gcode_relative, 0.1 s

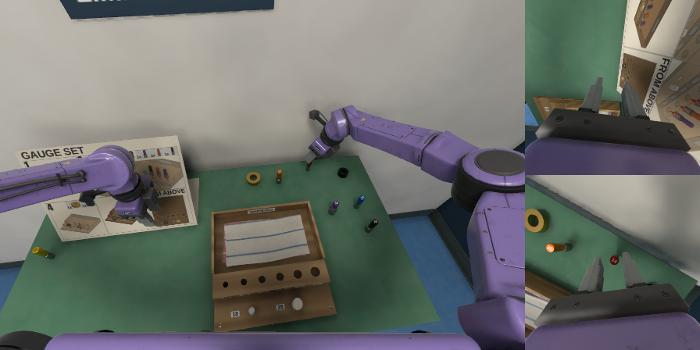R 661 -175 92, 23 25 -94, 72 -69 0, 36. L 400 300 147, 0 0 -100, 100 3 0, 36. Base. Head 0 54. Camera 123 0 711, 59 0 -81, 0 -100 0

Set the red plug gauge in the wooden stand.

T1 G91 G1 X0.5 Y0.2 Z0.2 A0.3 B-0.8 C0.3 S35.6
